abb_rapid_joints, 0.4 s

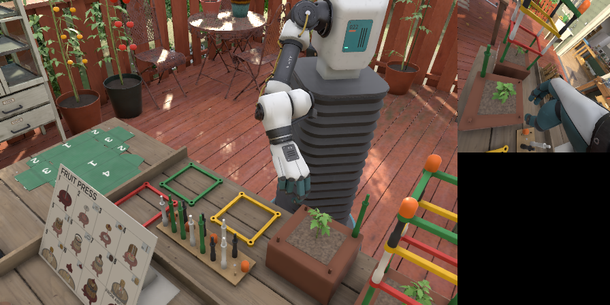R joints 33 23 96 33 -91 -11, 567 -326 270, 1 1 -100, 96 28 1, 28, tips 15 25 125, 24 68 125, 6 68 125, -10 40 66, -21 39 59. Torso joints 399. Base. Camera 1189 -558 869, -80 8 -59, 10 99 0
MoveAbsJ [33.1,22.6,95.5,32.7,-90.6,-10.7], vmax, fine, tool0;
g_MoveTo 27.7;
Set_thumb [15.2,25.5,124.5];
Set_index [24.2,68.3,125.3];
Set_middle [5.9,68.0,125.3];
Set_ring [-9.8,40.1,65.8];
Set_little [-21.1,39.0,59.3];
Set_torso [399.0];
Set_base [0.0,0.0,0.0];

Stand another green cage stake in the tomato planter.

MoveAbsJ [29.2,35.8,88.8,41.7,-80.6,-9.3], vmax, fine, tool0;
g_MoveTo 27.9;
Set_thumb [15.3,25.1,124.5];
Set_index [24.2,68.3,125.4];
Set_middle [5.9,67.9,125.3];
Set_ring [-9.8,40.2,65.8];
Set_little [-21.0,39.1,58.6];
Set_base [-0.1,-0.3,0.0];
